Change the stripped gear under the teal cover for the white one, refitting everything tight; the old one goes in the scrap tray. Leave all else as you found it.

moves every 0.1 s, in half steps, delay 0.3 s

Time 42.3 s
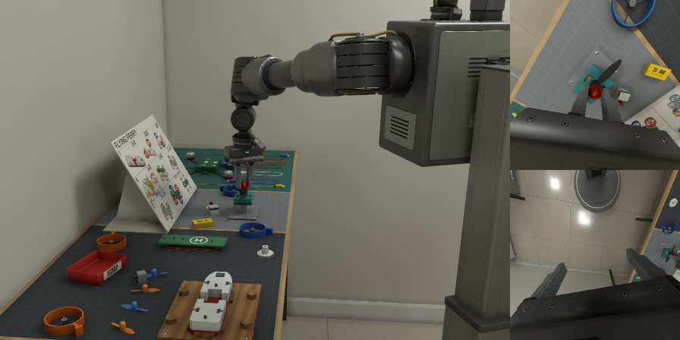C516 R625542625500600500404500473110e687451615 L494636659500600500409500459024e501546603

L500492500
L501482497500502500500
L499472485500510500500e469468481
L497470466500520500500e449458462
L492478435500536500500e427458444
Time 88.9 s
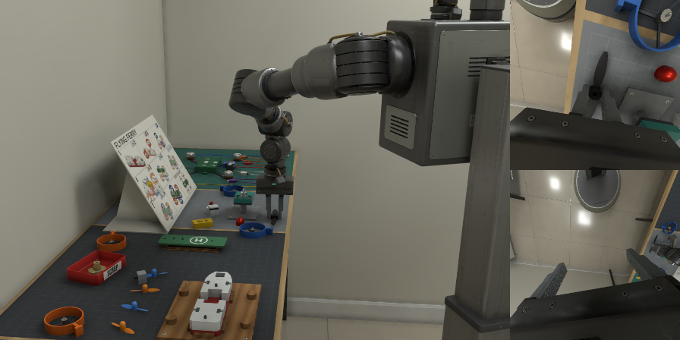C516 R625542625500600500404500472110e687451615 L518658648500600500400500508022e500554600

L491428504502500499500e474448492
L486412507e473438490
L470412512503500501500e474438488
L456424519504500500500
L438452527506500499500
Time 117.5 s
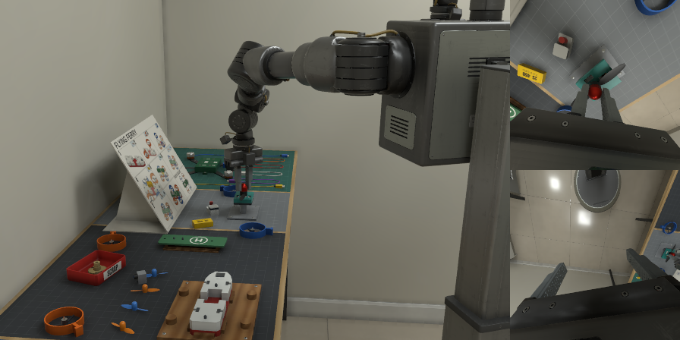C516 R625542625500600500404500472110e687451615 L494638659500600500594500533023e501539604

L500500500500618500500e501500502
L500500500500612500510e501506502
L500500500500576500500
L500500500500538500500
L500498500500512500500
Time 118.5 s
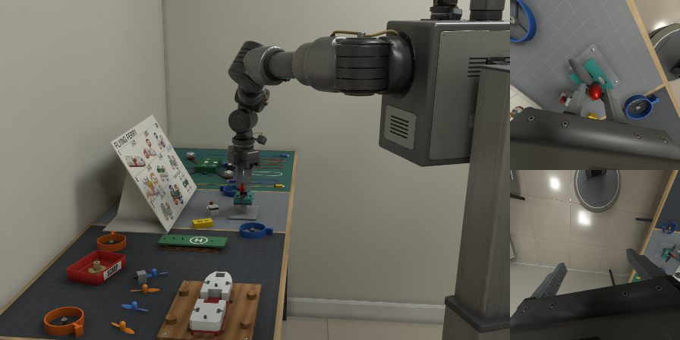C516 R625542625500600500404500472110e687451615 L494638659500600500556500417033e501538605

hold
L500500500500470500500
L500500500500436500500
L500500500500406500500
L500500500500390500500
L499500498500384500500
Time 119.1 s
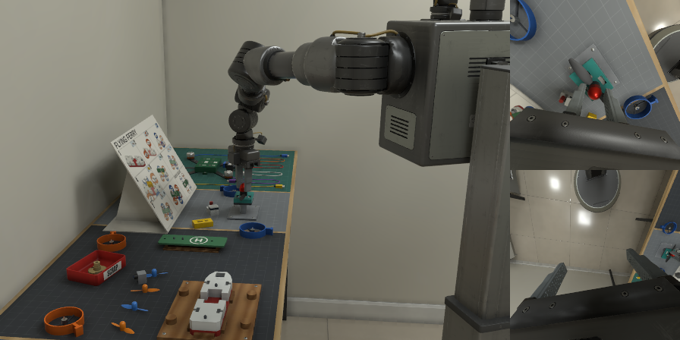C516 R625542625500600500404500472110e687451615 L494638659500600500562500421033e501539604

L499500498500382500500
L500500500500384500500
L500500500500382500500
L500500500500380500500
L500500500498382501500
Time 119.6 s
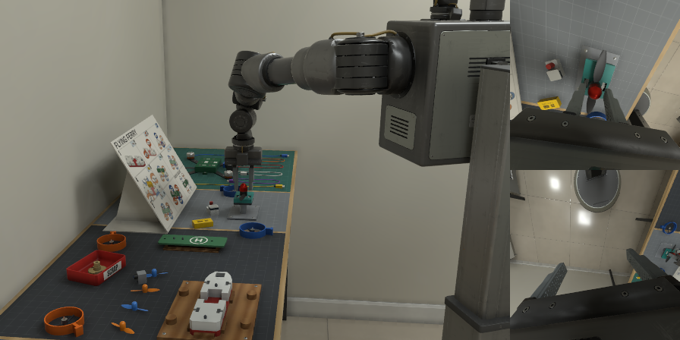C516 R625542625500600500404500472110e687451615 L494638659500600500600500503033e500544603

L500500500498382501500e508506503
L502500499500382500500
L502500499500382500500e496496497
L500500500500382500500
L500498500500384500500e500498500
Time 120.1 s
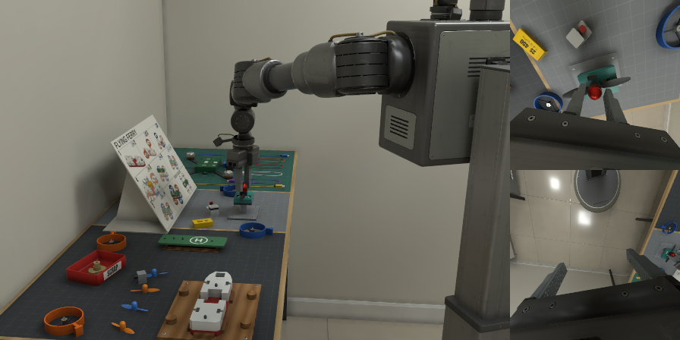C516 R625542625500600500404500472110e687451615 L494638659500600500538500592033e501548603

L500500500500382500500
L500500500500382500500e500498500
L502500499500382500500
L500498500500382500500e499498498
L499500498500380500500e499494503
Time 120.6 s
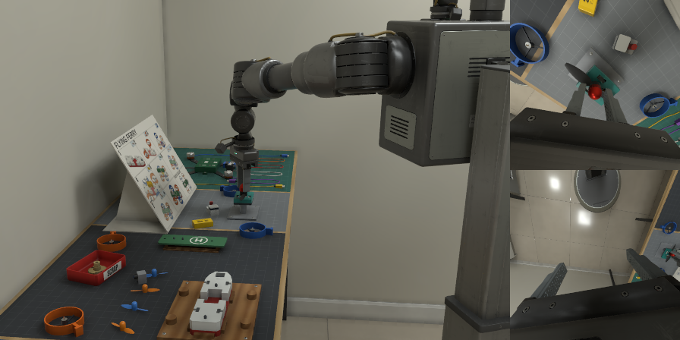C516 R625542625500600500404500472110e687451615 L494638659500600500439500580033e501549603

L500500500500380500500
L502500499500388500478e501502502
L502500499500422500500
L500498500500466500500
L500500500500518500500e498488501
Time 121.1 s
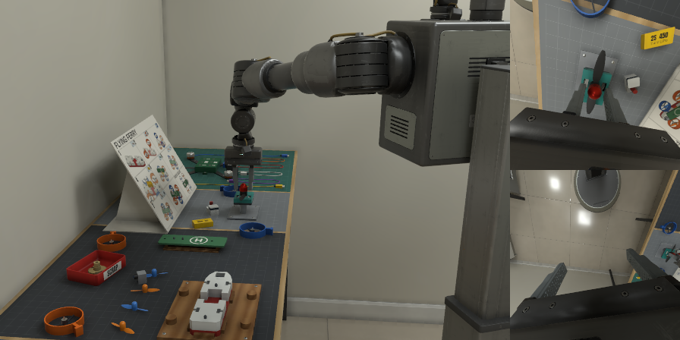C516 R625542625500600500404500472110e687451615 L494638659500600500400500498033e501548603

L500500500500558500500
L500500500500590500500
L500500500500608500500
L500500500500618500500
L500500500500618500500
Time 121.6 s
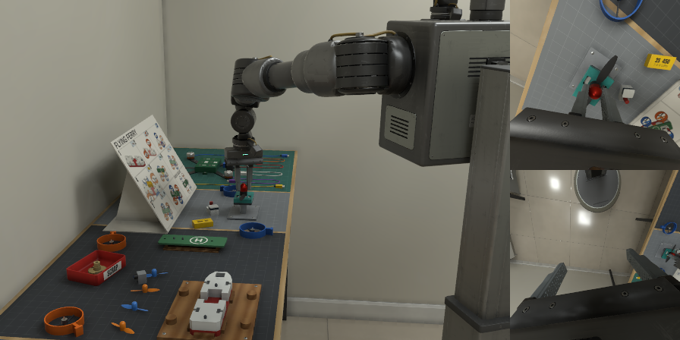C516 R625542624500600500404500472110e687451615 L494638659500600500401500490023e501546603

L500500500500618500500
L500500500500618500500
L500500500500620500500
L500500500500618500500
L500500500500616500500e503490505
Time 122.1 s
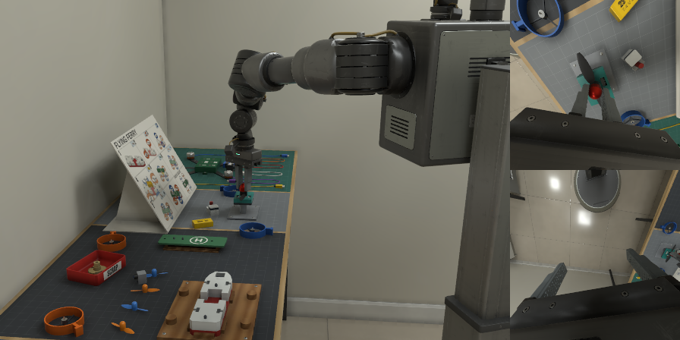C516 R625542624500600500404500472110e687451615 L494638659500600500440500580023e501541604

L500500500500616500500e502496499
L500500500500618500500e502498499
L500500500500620500500e501502497
L500500500501618502500e498502501
L500500500500618500500e502502499
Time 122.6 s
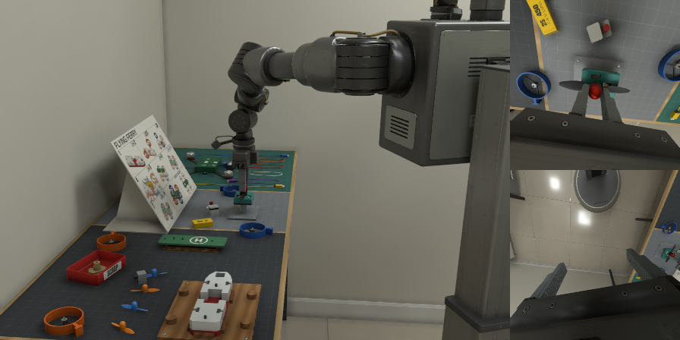C516 R625542625500600500404500472110e687451615 L494638659500600500538500592023e501539604

L500500500500618500500e501500502
L500500500500618500500e501498502
L500500500500620500500e501498502
L500500500500620500500e501500502
L500500500500618500500e500502496
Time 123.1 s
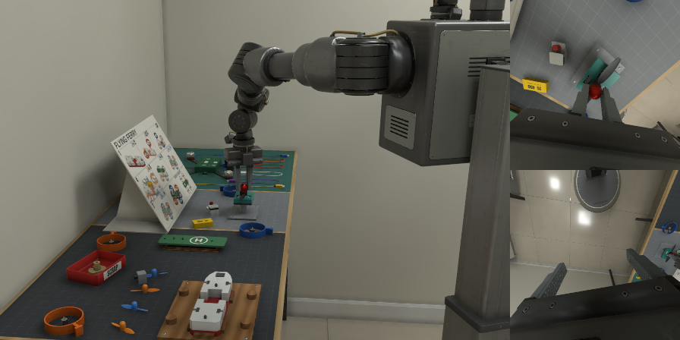C516 R625542624500600500404500472110e687451615 L494638659500600500597500524023e501539604

L500500500500610500510e500504500
L500500500500578500500
L500500500500540500500
L500500500500514500500
hold
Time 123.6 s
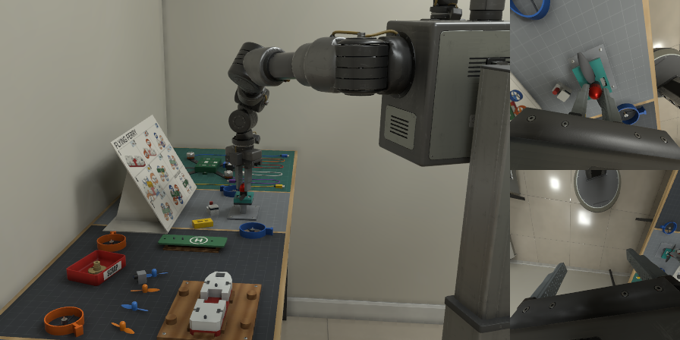C516 R625542625500600500404500472110e687451615 L494638659500600500564500424027e501539604

hold
hold
hold
L502500499500468500500
L502500499500434500500
L500500500500406500500
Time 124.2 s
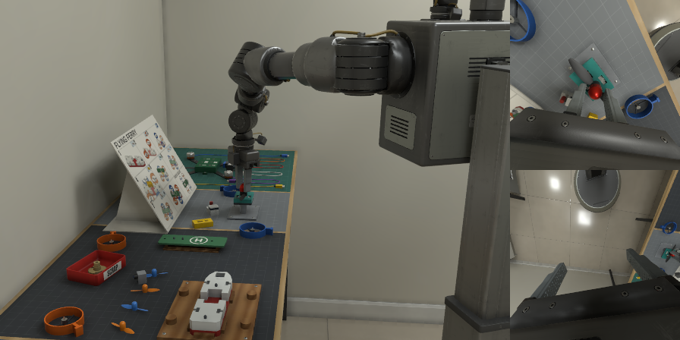C516 R625542625500600500404500472110e687451615 L494638659500600500556500417033e502539605

L500500500500392500500
L500500500500384500500
L499500498500384500500
L499500498500382500500
L500500500500382500500
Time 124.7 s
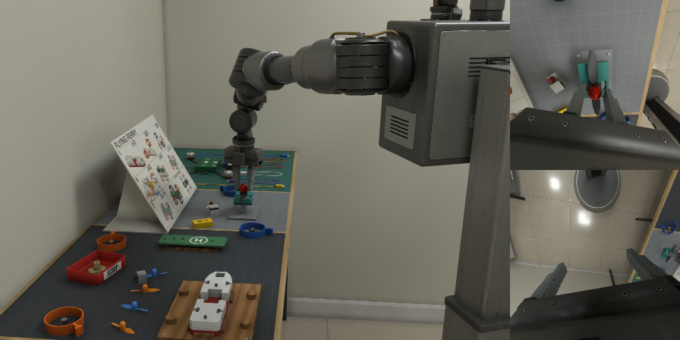C516 R625542625500600500404500472110e687451615 L494638659500600500598500482033e501543604

L500500500500384500500
L502500499500384500500
L502500499500382500500e500506500
L500500500500382500500
L500498500498382501500e505496502
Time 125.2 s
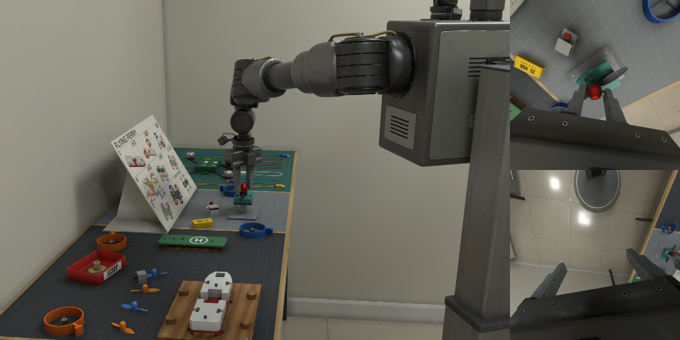C516 R625542625500600500404500472110e687451615 L494638659500600500572500569033e501547603

L500500500498382501500e504496505
L501498502500384500500
L500500500500380500500e501500497
L499500498500380500500
L502498499500382500500e500496500
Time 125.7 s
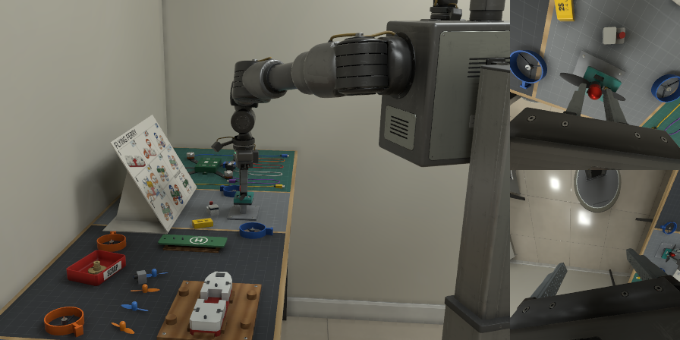C516 R625542625500600500404500473110e687452615 L494638659500600500468500595033e501548603

L501500497500382500500
L500498500500382500500e497496499
L500502500500384500500e500496500
L500498500500388500479
L502500499500420500500
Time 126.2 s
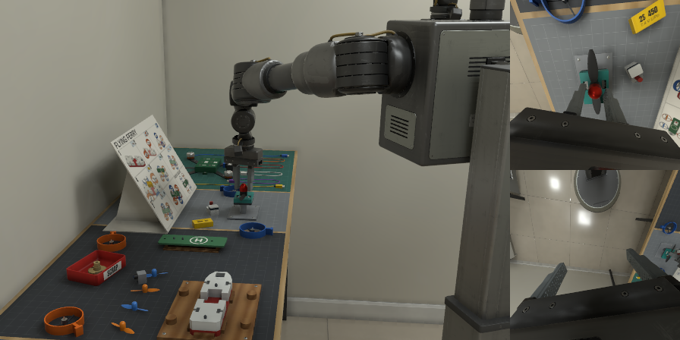C516 R625542625500600500404500472110e687451615 L494638659500600500402500519033e501549603

hold
L500500500500518500500e498490501
L500500500500558500500
L500500500500590500500
L500500500500610500500
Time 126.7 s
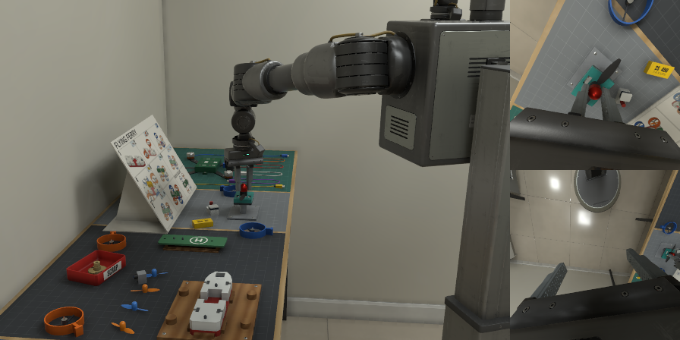C516 R625542624500600500404500472110e687452615 L494638659500600500405500470024e501548603

L501500502500618500500
L501500502500616500500
L501500502500618500500
L501500502500618500500e502470504
L502500499500618500500
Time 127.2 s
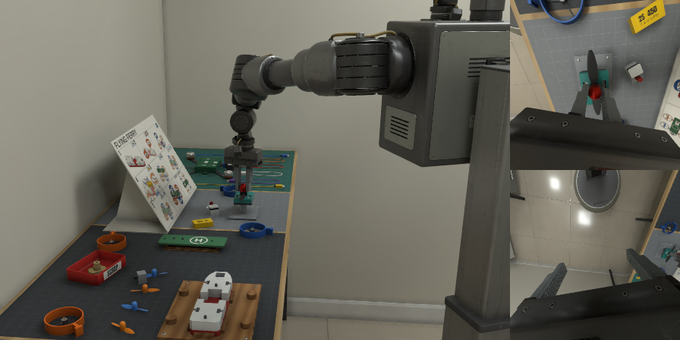C516 R625542624500600500404500472110e687452615 L494638659500600500413500549024e501545603

L502500499500618500500
L502500499500618500500e498492501
L502500499500618500500e500502500
L502500499500616500500e500506500
L502500499500616500500
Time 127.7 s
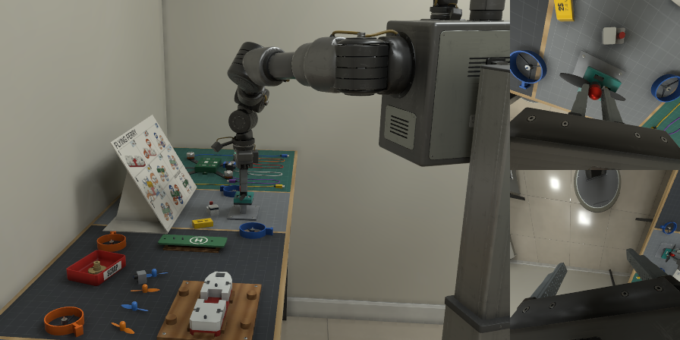C516 R625542625500600500404500472110e687451615 L494638659500600500499500600024e501539604

L502500499500616500500e499498503
L502500499498618501500e503504501
L502500499500616500500e498504501
L502500499500618500500e500502500
L502500499500620500500e501502497
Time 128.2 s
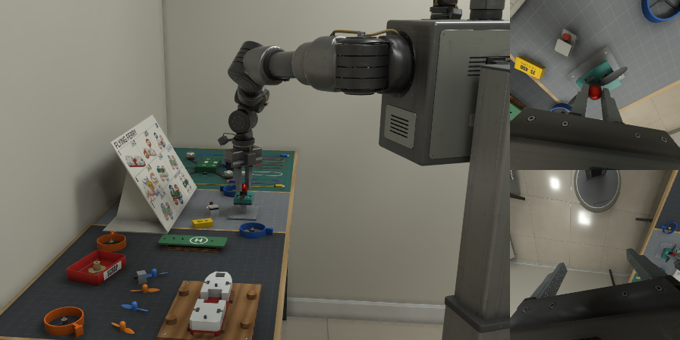C516 R625543625500600500404500473110e687452615 L494638659500600500590500543024e501539604

L500500500500622500500e501500497
L500498500500620500500e498502501
L500498500500614500500
L500500500500598500500e501496502
L500500500500572500500
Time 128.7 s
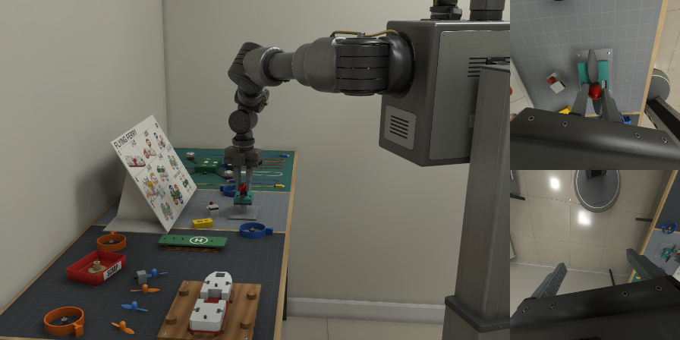C516 R625542625500600500404500472110e687451615 L494638659500600500583500444024e501539604

L500500500500540500500e501502497
hold
L500498500500504500500
hold
hold
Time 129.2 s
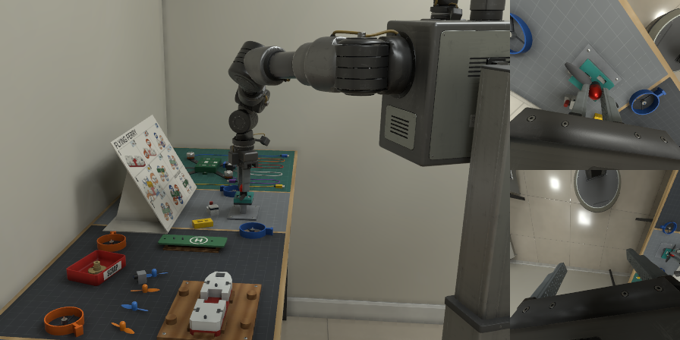C516 R625542624500600500404500472110e687451615 L494638659500600500544500410023e501538605

hold
hold
hold
hold
L500498500500500500522
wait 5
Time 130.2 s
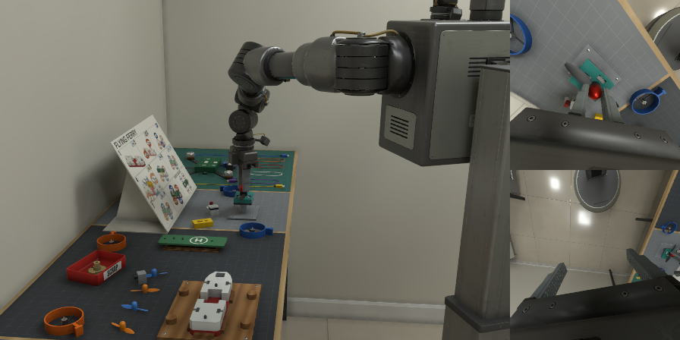C516 R625542625500600500404500472110e687451615 L494638659500600500543500410038e501539605

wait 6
L501488497
L501472497500500500535
L500450500
L502436495
L506418489
L510408478
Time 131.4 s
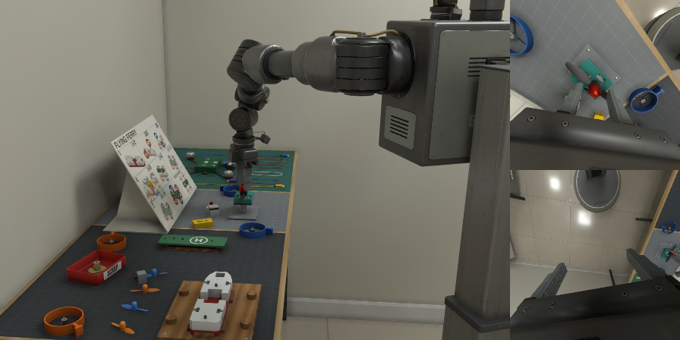C516 R625542625500600500404500472110e687451615 L494636659500600500543500410044e500536604

L518410463
L524424447
L527450439
L528472438
L523488450
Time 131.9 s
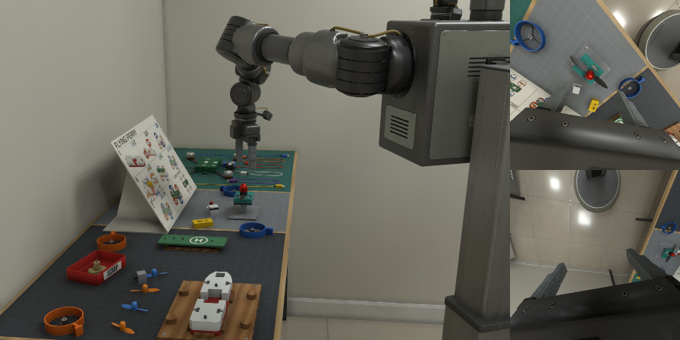C516 R625542625500600500404500472110e687451615 L497614653500600500543501410079e490518595

L515498466
L509500482
hold
hold
hold
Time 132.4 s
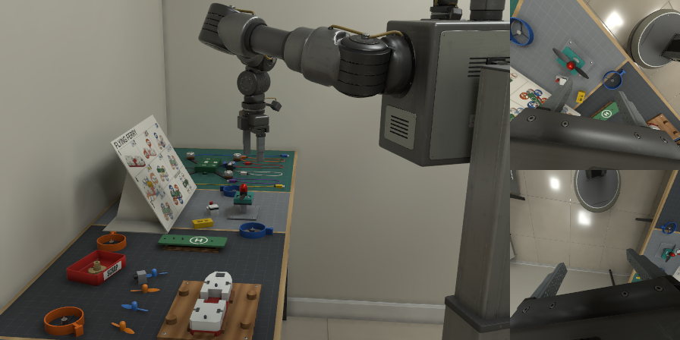C516 R625542624500600500404500472110e687451615 L502608641500600500543500410079e484515588

hold
hold
hold
hold
L500500500
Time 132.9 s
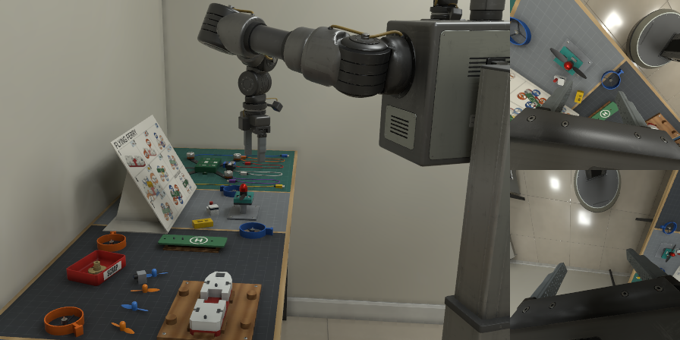C516 R625542625500600500404500472110e687451615 L502608641500600500543500410079e484515588

hold
hold
hold
hold
hold
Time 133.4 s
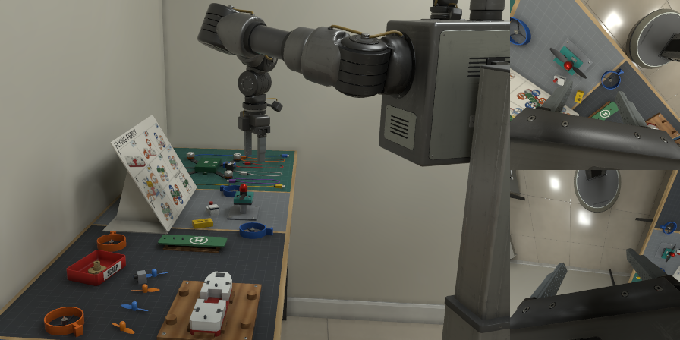C516 R625542625500600500404500472110e687451615 L502608641500600500543500410079e484515588

done
